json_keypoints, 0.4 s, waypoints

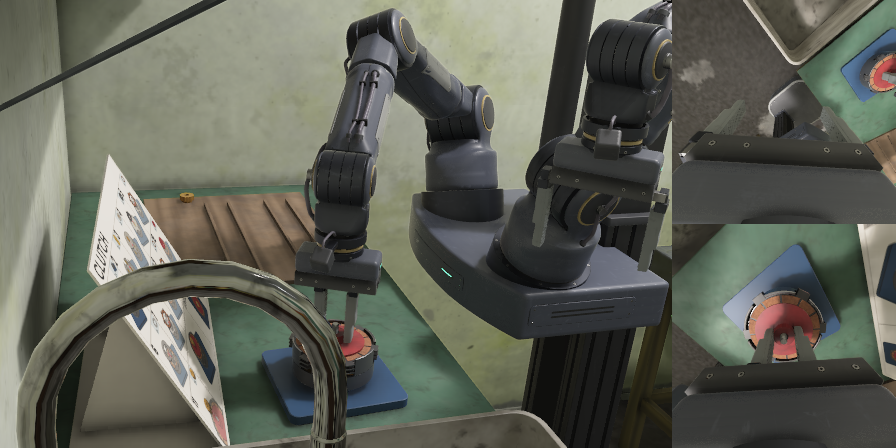R 426 233 87, 0 1 -100, 89 -45 0, 29. L 178 422 280, 0 0 -100, 71 -70 0, 110. Base. Camera 708 1115 611, -28 -89 -37, -96 28 6
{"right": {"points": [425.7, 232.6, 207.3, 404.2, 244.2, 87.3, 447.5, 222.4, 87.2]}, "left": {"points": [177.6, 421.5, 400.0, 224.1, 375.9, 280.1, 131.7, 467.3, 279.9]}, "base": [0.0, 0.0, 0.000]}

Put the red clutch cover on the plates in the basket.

{"right": {"points": [425.4, 232.7, 206.6, 398.8, 246.6, 86.7, 452.0, 219.8, 86.6]}, "left": {"points": [177.7, 421.4, 399.9, 224.2, 375.9, 280.0, 131.8, 467.3, 279.9]}}
